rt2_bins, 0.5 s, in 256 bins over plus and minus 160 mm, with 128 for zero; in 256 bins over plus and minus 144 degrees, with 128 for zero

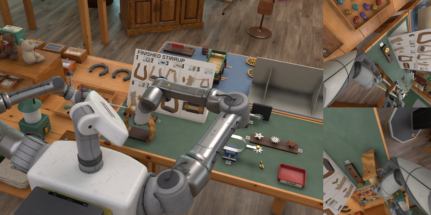R 614 94 159, 73 59 -36, -42 -3 -91, 7, tips 16 36 133, 17 69 135, 7 48 68, -11 47 60. L 612 266 154, 10 -99 2, -34 -2 94, 0, tips 17 -40 133, 18 -62 135, 7 -48 68, -11 -47 60. Base. Camera -523 -393 1183, 74 24 -63, 34 -94 3

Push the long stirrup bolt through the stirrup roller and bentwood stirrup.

0 128 128 128 128 128 128 255 128 128 128 128 128 128 128 128 128 128 128 128 128 123 128 128 128 128 255 128 128 128 128 128 128 128 128 128 128 128 128 128 128 128
